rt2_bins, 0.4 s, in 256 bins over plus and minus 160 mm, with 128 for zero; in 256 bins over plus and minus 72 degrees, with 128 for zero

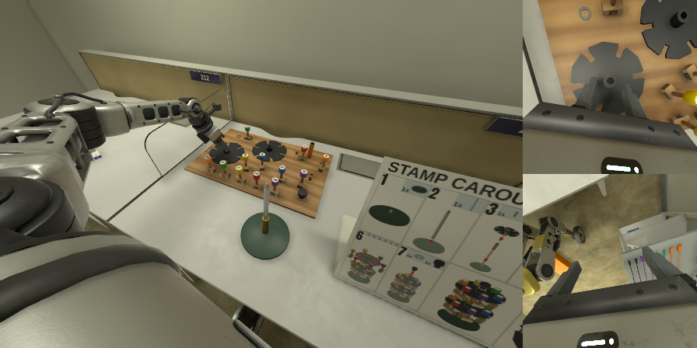R 57 -572 282, 0 0 -100, 0 -100 0, 110. L 536 491 50, 41 -13 -90, -30 -96 1, 44. Base. Head 31 45. Camera 110 43 477, 61 37 -70, 52 -85 0

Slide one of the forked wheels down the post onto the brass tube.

0 128 128 128 128 128 128 0 136 126 114 128 128 128 152 128 128 128 128 128
